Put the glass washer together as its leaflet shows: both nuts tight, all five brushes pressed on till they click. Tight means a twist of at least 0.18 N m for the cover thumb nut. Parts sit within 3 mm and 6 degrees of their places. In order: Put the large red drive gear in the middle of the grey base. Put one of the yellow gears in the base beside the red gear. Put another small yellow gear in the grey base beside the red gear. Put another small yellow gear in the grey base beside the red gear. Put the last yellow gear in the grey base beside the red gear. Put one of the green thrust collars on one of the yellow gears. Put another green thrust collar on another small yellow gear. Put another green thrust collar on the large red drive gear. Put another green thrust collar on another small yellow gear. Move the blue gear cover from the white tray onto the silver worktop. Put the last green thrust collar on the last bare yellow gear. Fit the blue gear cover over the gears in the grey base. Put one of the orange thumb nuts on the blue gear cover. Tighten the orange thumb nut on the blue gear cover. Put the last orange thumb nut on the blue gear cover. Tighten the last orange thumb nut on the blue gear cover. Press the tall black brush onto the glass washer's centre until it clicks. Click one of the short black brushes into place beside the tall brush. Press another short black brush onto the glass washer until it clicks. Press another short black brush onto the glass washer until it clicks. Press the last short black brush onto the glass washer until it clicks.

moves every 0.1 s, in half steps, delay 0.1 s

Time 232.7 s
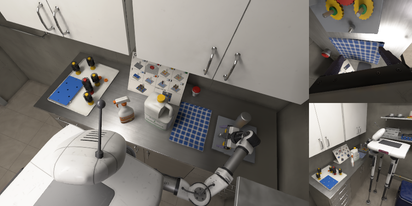C558 R605751347470588538480533408104e556711264

R472476505509462490500
R472476505509462490500
R474476505510462493500
R474476505510462493500
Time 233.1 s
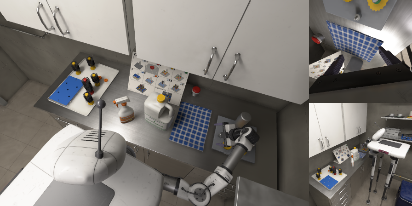C558 R599745349466587535511541409104e556711264

R474476505510462493500
R472474505510462493500
R474474505510464493500
R474478503508466492500
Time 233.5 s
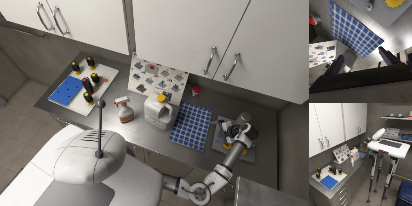C558 R593740349461586532537546419104e556711265

R479484502508470492500
R485502502505478495500
R491518502502488499500
R498520501502496501500
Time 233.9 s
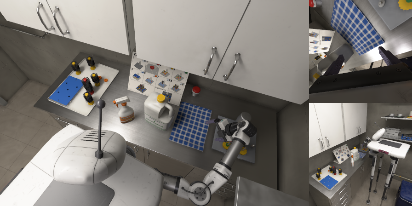C558 R589739350459587529553548430104e556711266

R500508500
hold
hold
hold
